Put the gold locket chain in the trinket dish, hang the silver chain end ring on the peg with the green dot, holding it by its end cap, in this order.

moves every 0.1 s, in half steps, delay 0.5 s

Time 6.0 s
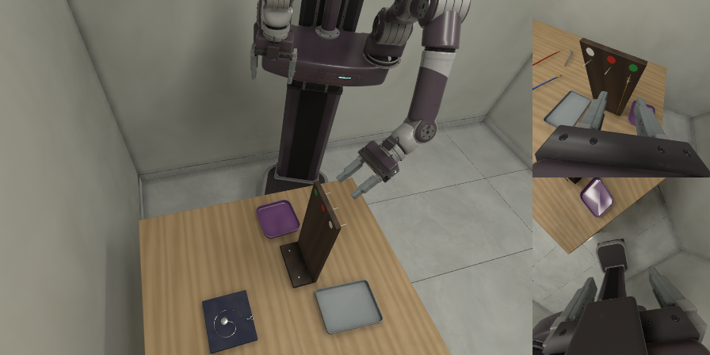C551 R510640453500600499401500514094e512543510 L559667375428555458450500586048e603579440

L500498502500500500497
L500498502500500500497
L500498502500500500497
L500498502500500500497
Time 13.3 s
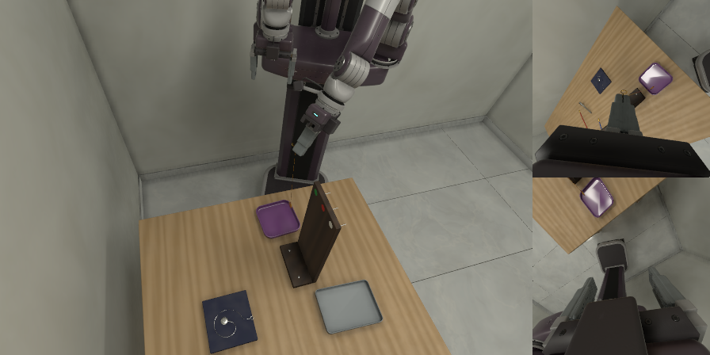C551 R510640453500600499401500514094e512543510 L526653394457585470553551567000e579562459

hold
hold
hold
hold
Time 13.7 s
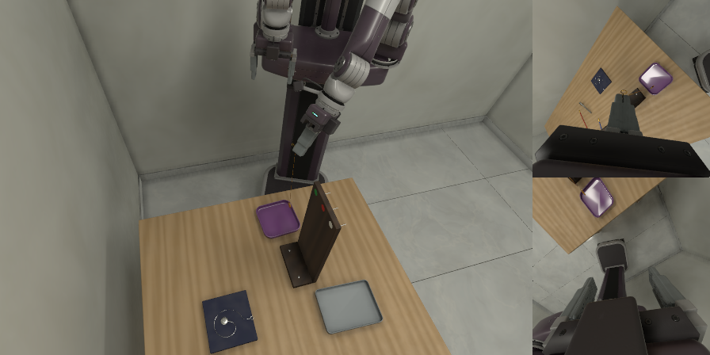C551 R510640453500600499401500514094e512543510 L526653393457585470553551567000e579562459

hold
L500502502500502498500
L498510502498504498500
L496522502498508494500
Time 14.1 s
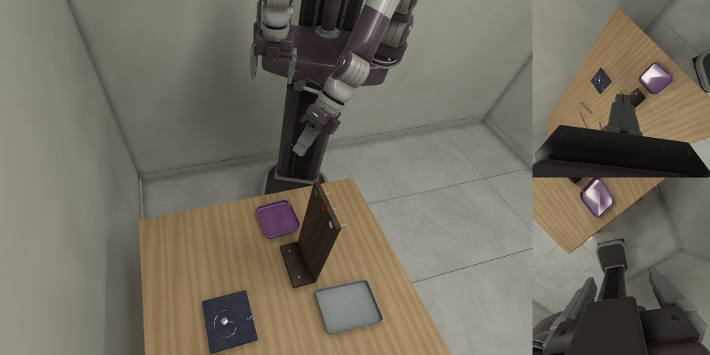C551 R510640453500600499401500514094e512543510 L526653393457585470553551567000e579562459

L494532502497512492500
L494546502495516488500
L494558502493520487500
L496566500493522485500
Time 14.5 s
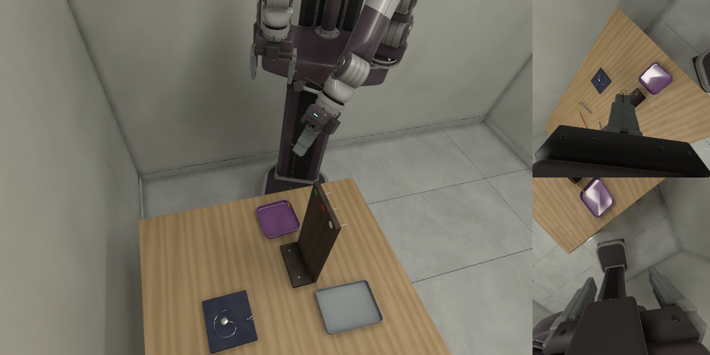C551 R510640453500600499401500514094e512543510 L526654393457585470555551566000e579562458

L498572500493524485500
L500574502493526485500
L500574502495526484500
L498574500495526484500
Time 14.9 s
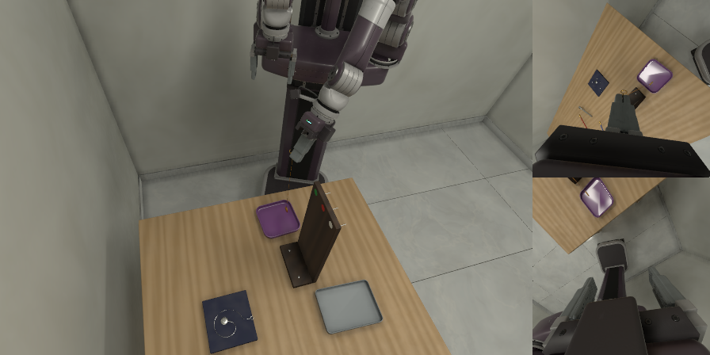C551 R510640453500600499401500514094e512543510 L525664393461588472566548558000e575568454

L496574500495526484500
L496574502495526484500
L494576502495526484500
L490576503495526484500
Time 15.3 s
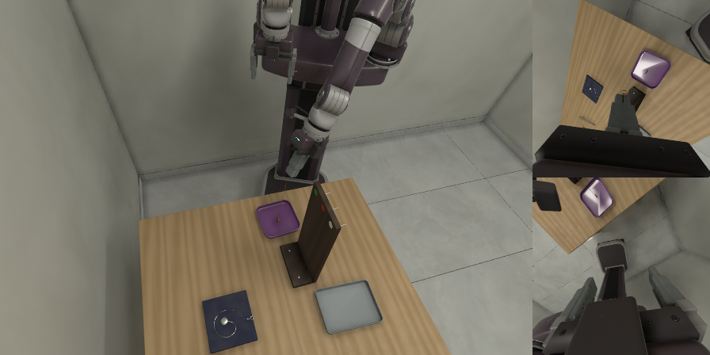C551 R510640453500600499401500514094e512543510 L524678393466591474579542544000e570578448

L486574503497526484500
L482574503497528484500
L480574504497528486500
L478576506497526488500
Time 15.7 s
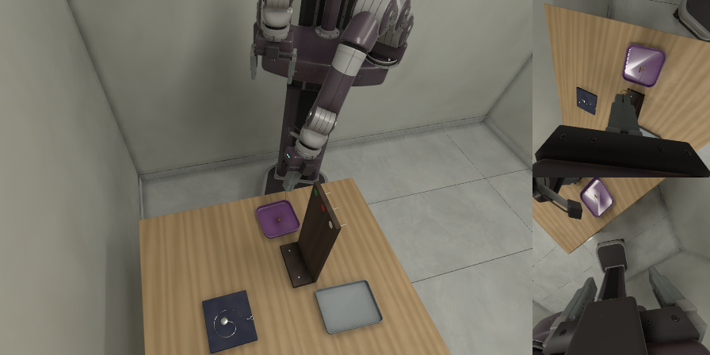C551 R510640453500600499401500514094e512543510 L523695393473594478591533526000e564591444

L478574506497524488500
L482570505499520490500
L486564503499516492500
L490552501498512494500
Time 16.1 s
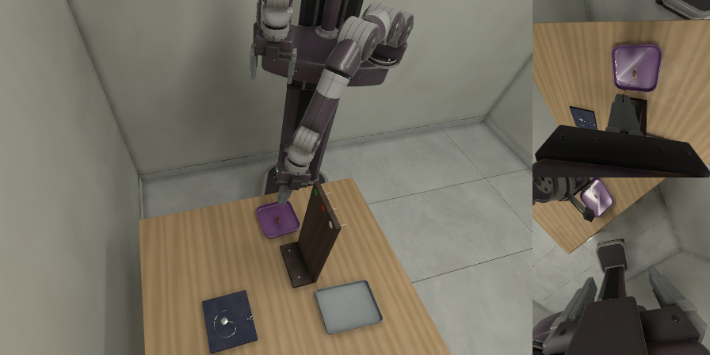C551 R510640453500600499401500514094e512543510 L519714393481596481598520503000e559607442

L494540502498508496500
L498526502
L500516502500502500500
hold
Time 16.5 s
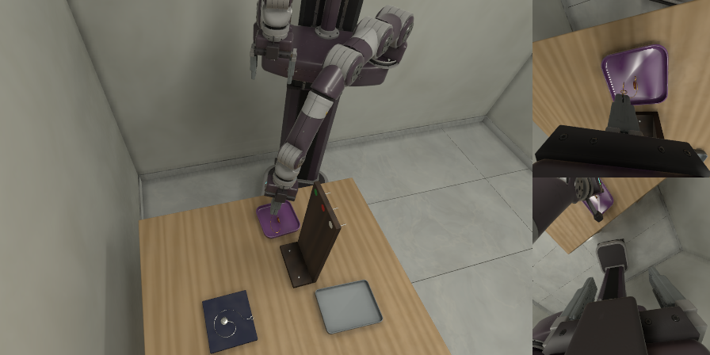C551 R510640453500600499401500514094e512543510 L515730394486598484598512487000e555626442

hold
L502498502
hold
hold
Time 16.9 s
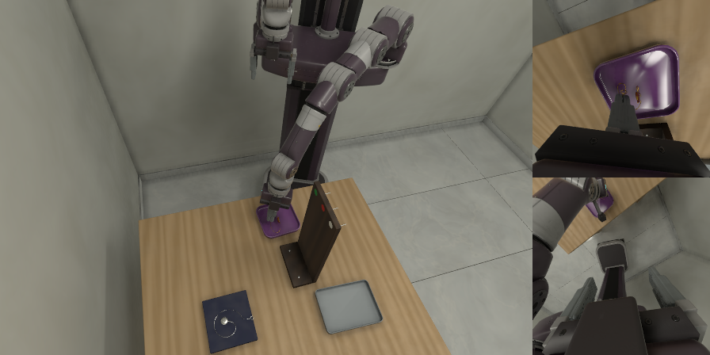C551 R510640453500600499401500514094e512543510 L514737394488598484598510483000e555635444

L502498502500500500514
hold
hold
hold
hold
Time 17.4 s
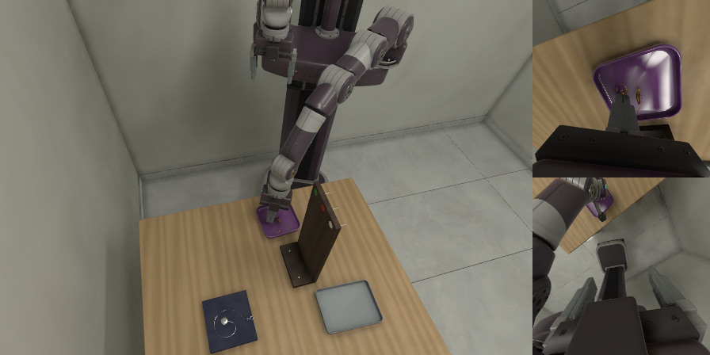C551 R510640453500600499401500514094e512543510 L514737394487598484598510483000e555635444

hold
L502490502500500502506
L502478502
L502458502
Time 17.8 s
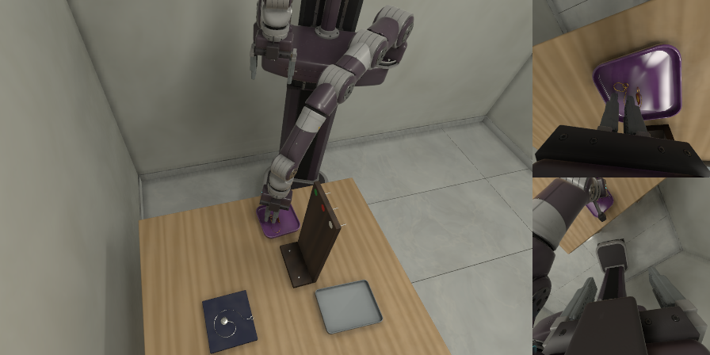C551 R510640453500600499401500514094e512543510 L514737394488598484598510483014e555635444

L508444505
L521422508500500498500
L535408513
L556400519502500498500
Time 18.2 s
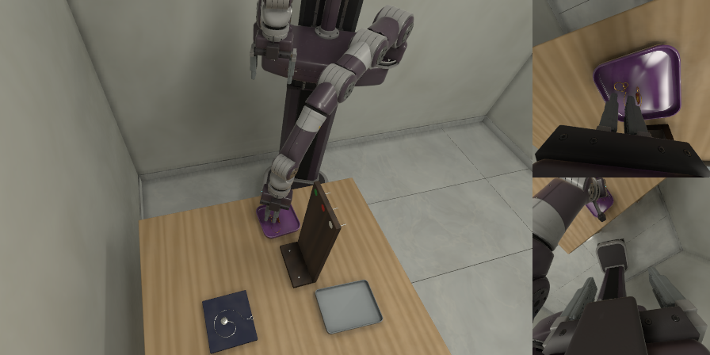C551 R510640453500600499401500514094e512543510 L514735394487598484598511483020e555633443

L574398526504500496500
L587396531505500494500
L595398534505500494500
L599398534506500496500
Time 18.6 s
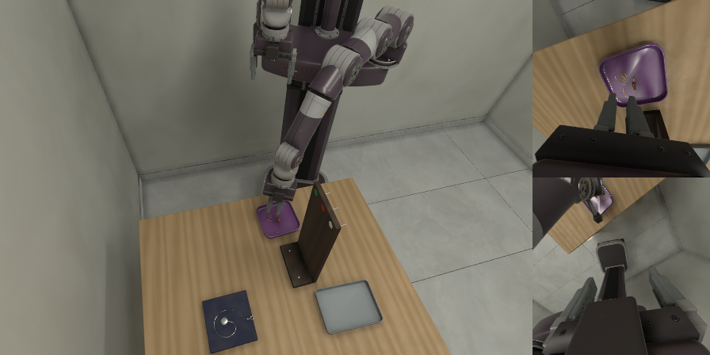C551 R510640453500600499401500514094e512543510 L518720395487598483598510483020e556614443

L601398534505500494500
L601398536505498494500
L599398534505498494500
L599398534505500494500
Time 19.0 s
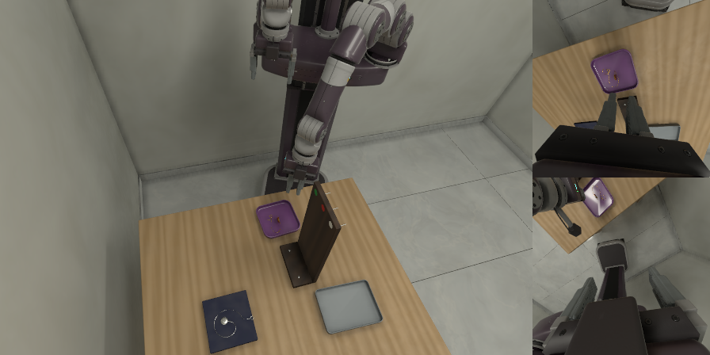C551 R510640453500600499401500514094e512543510 L535698401489598485598508483020e565587446

L599398534505500494500
L599404536505500494500
L599410536505500494500
L597426534505500494500
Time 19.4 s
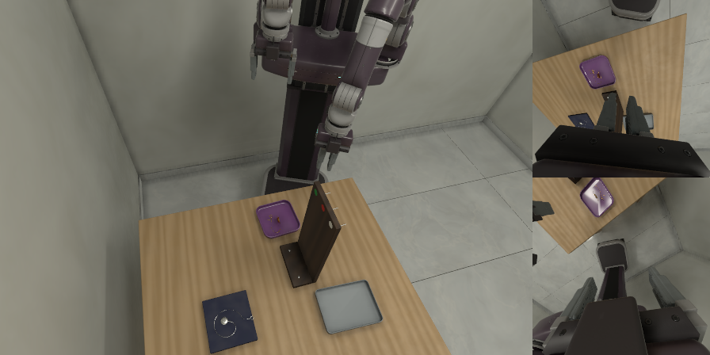C551 R510640453500600499401500514094e512543510 L558674409492599488598506484020e580566455

L593444532505498494500
L579466528505498494500
L562482521503500494500
L543492514
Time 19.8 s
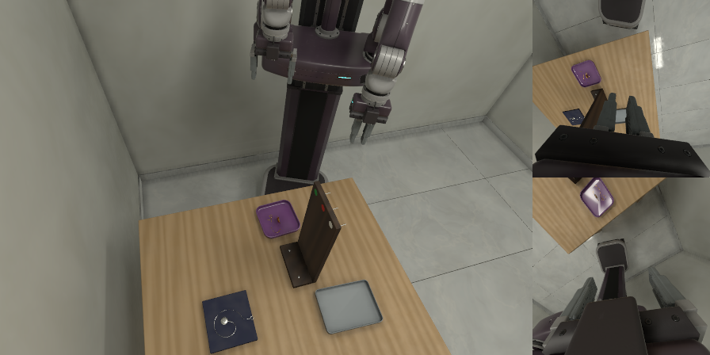C551 R510640453500600499401500514094e512543510 L576656416494599490599504483020e595551470

L527496510502500496500
L513498507
hold
hold
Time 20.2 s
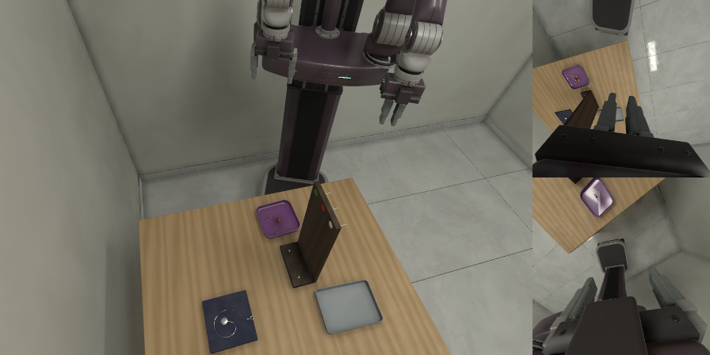C551 R510640453500600499401500514094e512543510 L593648422497600492599502484020e602547479

hold
B501499498
B506496490
L500500500 B512492480
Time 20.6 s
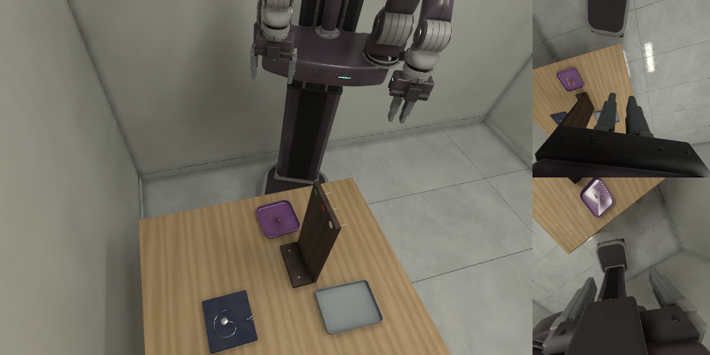C551 R510640453500600499401500514094e512543510 L597648423499600493599500484020e603546481

B517488469
B523484459
B528480450
B532476442
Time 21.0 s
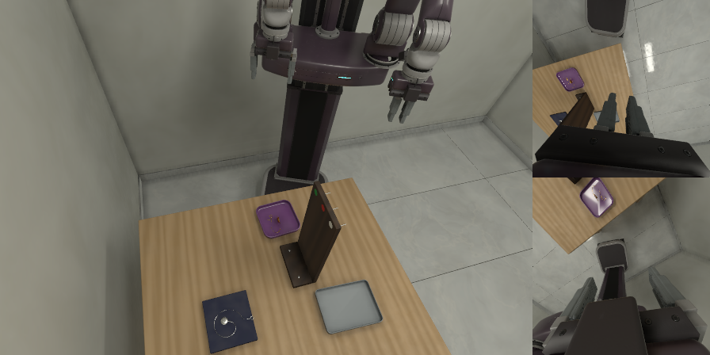C551 R508639454499600499401500516094e511543510 L594647422498600493598500482020e602546479

B536473435
B539471429
B541469425
B543467422
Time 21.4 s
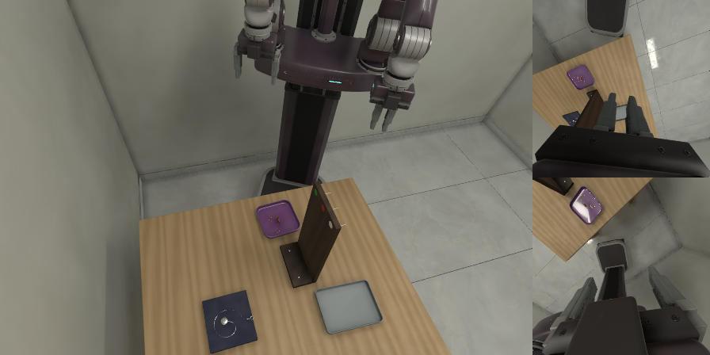C551 R490640451499600499404500528094e501543507 L571648408498600493595500469020e588546466

B544466420
B544466420
B543467421
B541469425
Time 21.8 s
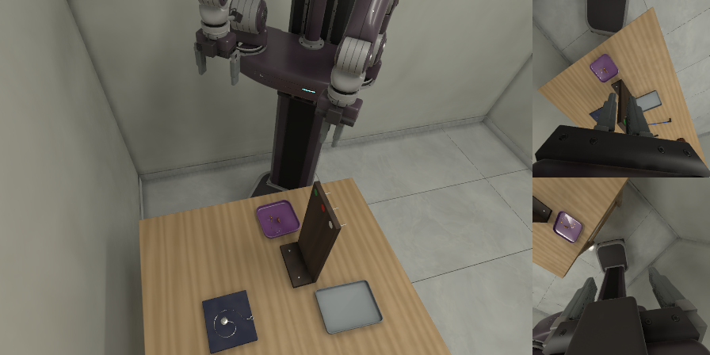C551 R464640453499600499411500546094e484543506 L535648396497600494588500452020e560546448

B540470428
B537472434
B532476442
B527480450
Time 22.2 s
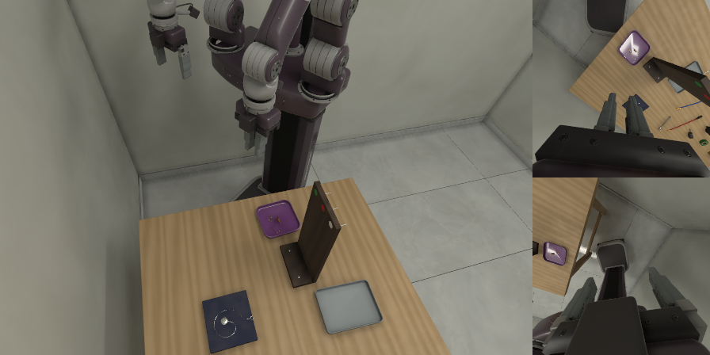C551 R431640462499600500424500566094e464543509 L487648389496600495574500432020e524546434

B523483458
B518487468
B512492479
B506496490
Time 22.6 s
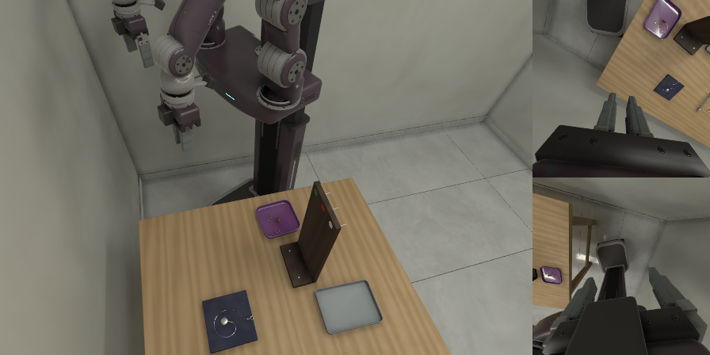C551 R406640476499600500439500579094e448543515 L447648393495600496559500419020e492546430

hold
hold
hold
hold
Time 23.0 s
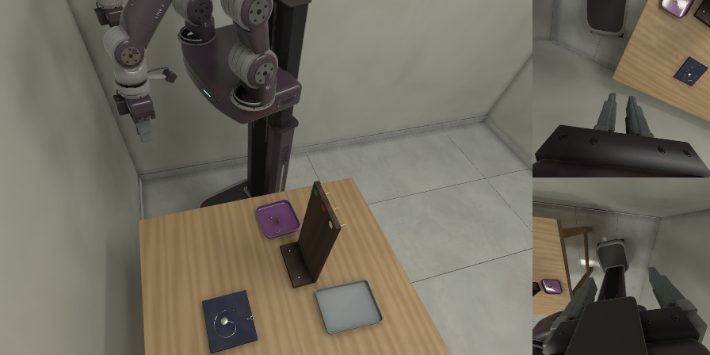C551 R395640485499600500448500585094e441543520 L426648399494600496550500413020e476546430

hold
hold
hold
hold
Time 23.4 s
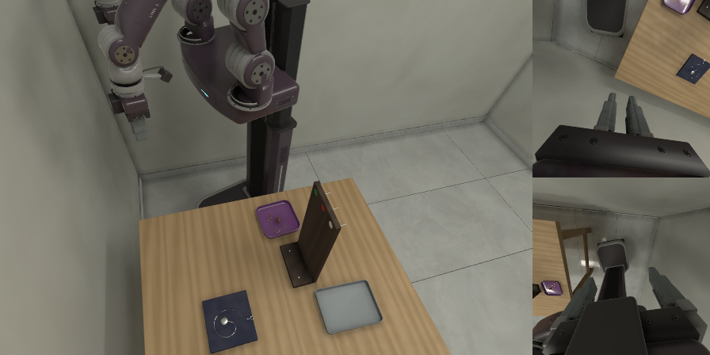C551 R396640485499600500448500585094e440543520 L427648399494600496550500413020e475546430

L508504495
L513512487500502500500
L522524474500506500500
L531536461500508500500
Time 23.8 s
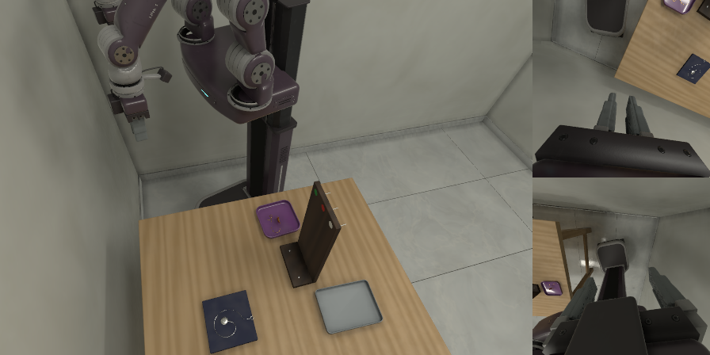C551 R395640485499600500448500585094e440543520 L427648399494600496550500413020e475546430

L542550446500510498500
L553562433500512498500
L562574421500514498500
L567580414498514498500
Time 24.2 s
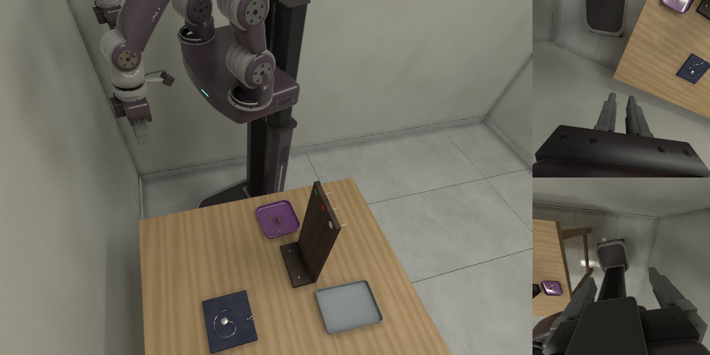C551 R395640485499600500448500585094e440543520 L429651396494600497548500412020e474547428

L569584412498516498500
L571584412498516498500
L571584412498516496500
L573586410498516496500
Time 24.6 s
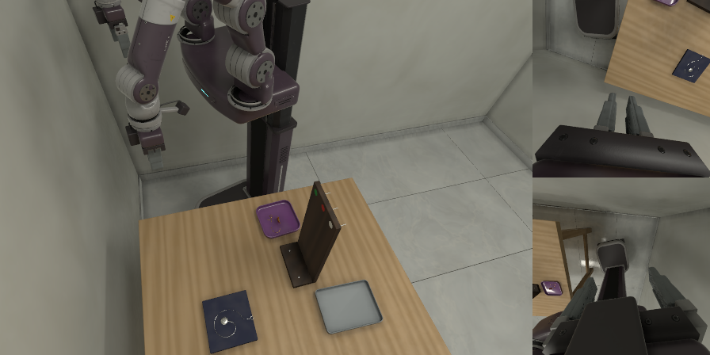C551 R395640485499600500448500585094e440543520 L441666379495600499539501408020e471553415

L571584410496516498500
L571584410496516498500
L571584410498516498500
L571584412498516496500
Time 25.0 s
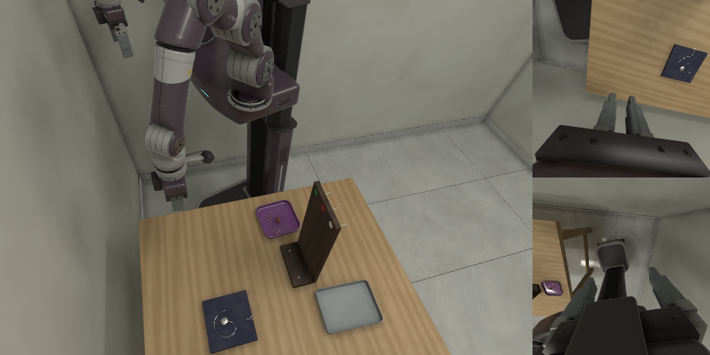C551 R395640485499600500448500585094e440543520 L454683362495600500529501404020e473565395

L571584412498516496500
L569582412496516498500
L563578418496514498500
L558570427498512498500
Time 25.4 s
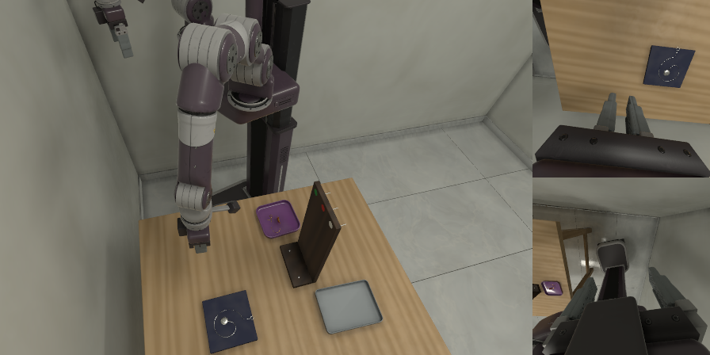C551 R396640485499600500448500585094e440543520 L471704340496600500516501401020e480584377

L549558440498510498500
L538546455496508498500
L525532468496506498500
L514520481
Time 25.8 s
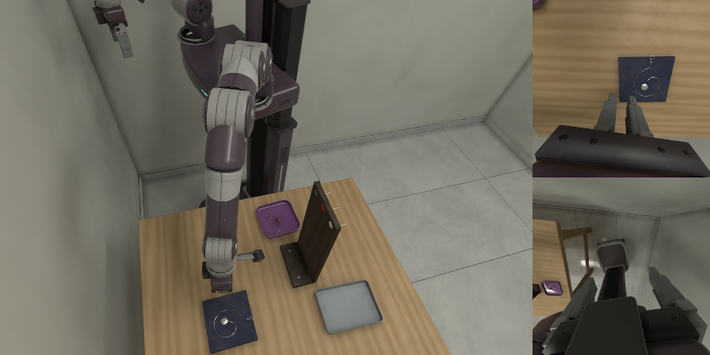C551 R396640485499600500448500585094e440543520 L484719324497600501506501400020e489607367

L505508492498502498500
L502500498
hold
hold
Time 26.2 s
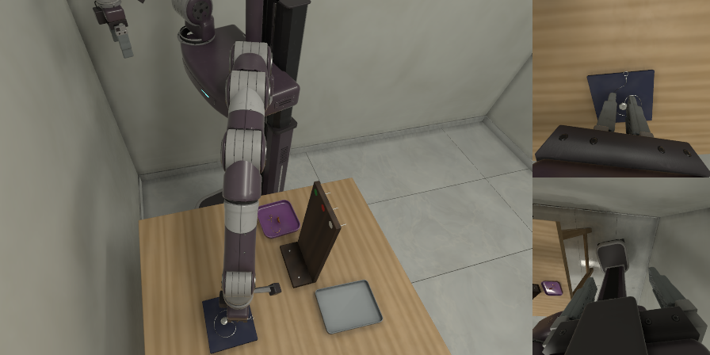C551 R396640485499600500448500585094e440543520 L493731313498600501499501400020e495625364

hold
hold
hold
L498496504
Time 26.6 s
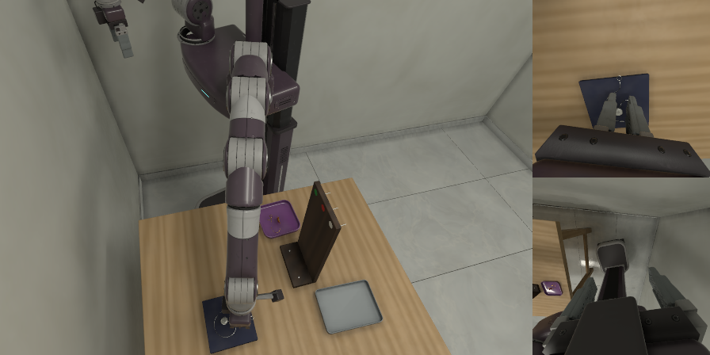C551 R396640485499600500448500585094e440543520 L493731312498600501498501400020e495628364

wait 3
L502502504500504500497
L504508506500510500496
L507516509500516500500
L509524513498522500500
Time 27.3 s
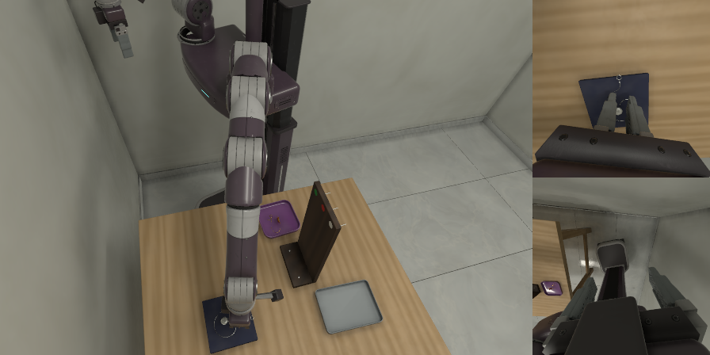C551 R396640485499600500448500585094e440543520 L493731312498600500498500400020e495628364

L511526513498522500500
L509522511500516500500
L504518506500510500500
L502514504
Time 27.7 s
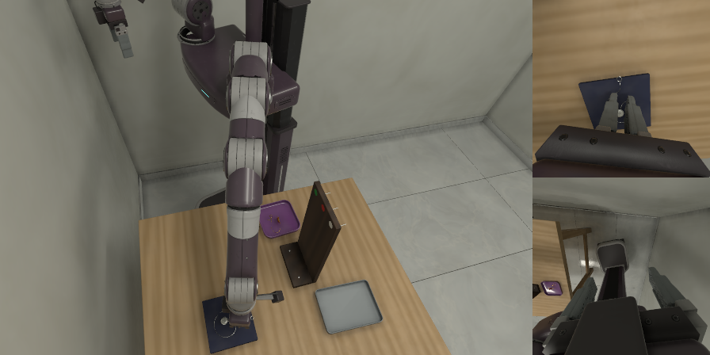C551 R396640485499600500448500585094e440543520 L494734313498600501489500401016e495629364

L500508502
L500502502
hold
hold
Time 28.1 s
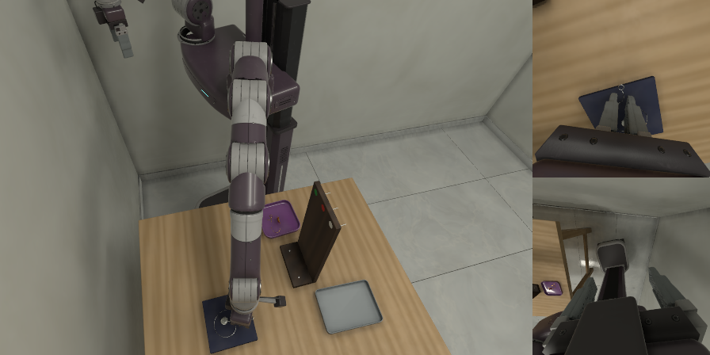C551 R396640485499600500448500585094e440543520 L495739315498600501479500402016e496633365

hold
hold
L502500502
L502502502
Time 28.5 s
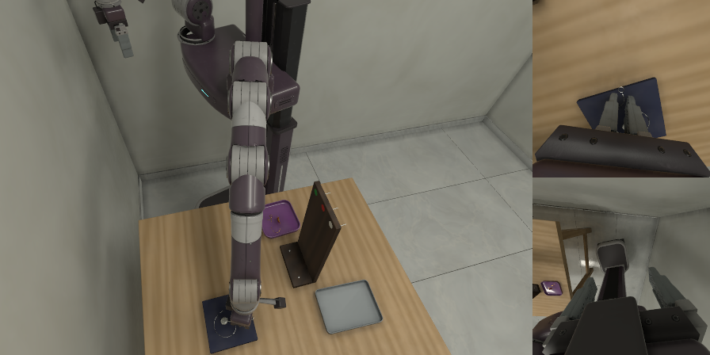C551 R396640485499600500448500585094e440543520 L495740315499600500479500402016e496635365

L502504502
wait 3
L502504502500500500497
hold
L502504504500500500497
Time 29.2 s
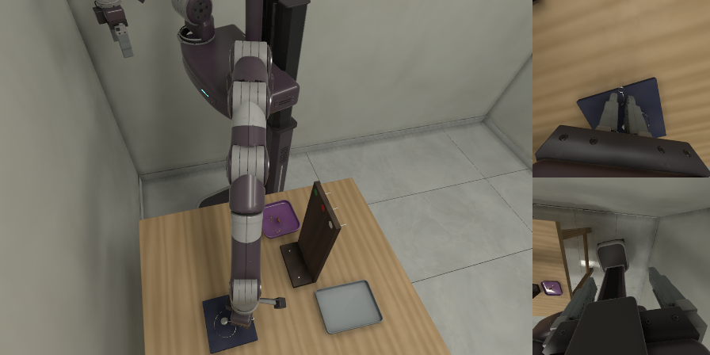C551 R396640485499600500448500585094e440543520 L495740315499600500479500402016e496635365

hold
L500504504500500502497
hold
L500504504500500500497
hold
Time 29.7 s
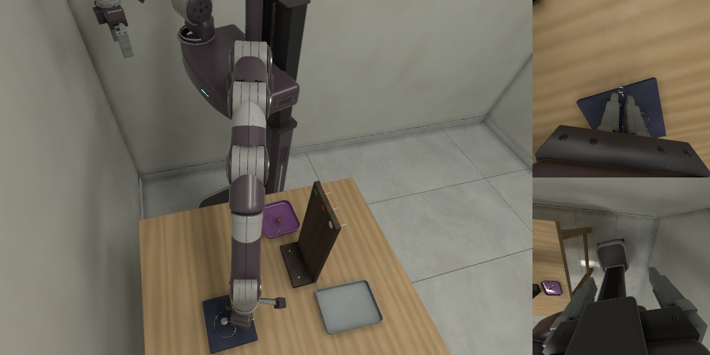C551 R396640485499600500448500585094e440543520 L496740315499600500479500402010e496635365

hold
hold
hold
hold
